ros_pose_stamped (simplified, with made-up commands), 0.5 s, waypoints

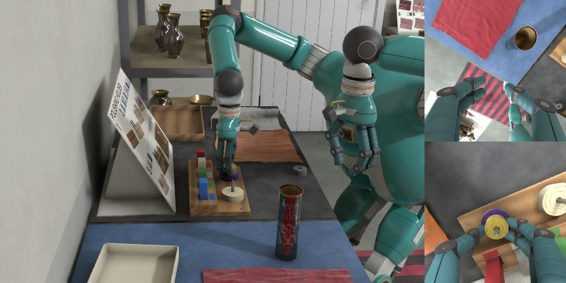R 512 -100 47, 0 2 -100, 76 65 2, 27, tips 0 -22 144, 12 24 146, -12 20 146. L 517 320 225, 0 0 -100, 0 -100 0, 31, tips 0 25 145, 12 -24 147, -12 -24 147. Base. Camera 1267 964 661, -51 -77 -38, -84 55 1
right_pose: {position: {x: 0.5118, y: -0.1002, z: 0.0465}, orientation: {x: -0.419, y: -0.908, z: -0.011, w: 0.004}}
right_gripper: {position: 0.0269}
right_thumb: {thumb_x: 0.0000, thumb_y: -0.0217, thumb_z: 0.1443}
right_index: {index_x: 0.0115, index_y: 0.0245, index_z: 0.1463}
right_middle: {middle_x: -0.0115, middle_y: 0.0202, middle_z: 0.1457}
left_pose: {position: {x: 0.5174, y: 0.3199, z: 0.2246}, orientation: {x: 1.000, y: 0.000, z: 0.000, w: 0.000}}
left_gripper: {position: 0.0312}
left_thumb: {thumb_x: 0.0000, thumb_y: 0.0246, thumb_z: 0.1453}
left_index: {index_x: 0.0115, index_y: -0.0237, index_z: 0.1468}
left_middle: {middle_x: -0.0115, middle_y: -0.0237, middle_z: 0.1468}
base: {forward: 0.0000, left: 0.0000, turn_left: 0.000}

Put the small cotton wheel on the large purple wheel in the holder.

right_pose: {position: {x: 0.5116, y: -0.1005, z: 0.0453}, orientation: {x: -0.419, y: -0.908, z: -0.010, w: 0.004}}
right_gripper: {position: 0.0378}
right_thumb: {thumb_x: 0.0000, thumb_y: -0.0273, thumb_z: 0.1446}
right_index: {index_x: 0.0115, index_y: 0.0306, index_z: 0.1462}
right_middle: {middle_x: -0.0115, middle_y: 0.0268, middle_z: 0.1458}
left_pose: {position: {x: 0.5176, y: 0.3199, z: 0.2245}, orientation: {x: 1.000, y: 0.000, z: 0.000, w: 0.000}}
left_gripper: {position: 0.0316}
left_thumb: {thumb_x: 0.0000, thumb_y: 0.0252, thumb_z: 0.1456}
left_index: {index_x: 0.0115, index_y: -0.0241, index_z: 0.1469}
left_middle: {middle_x: -0.0115, middle_y: -0.0241, middle_z: 0.1469}
base: {forward: 0.0001, left: 0.0001, turn_left: 0.000}
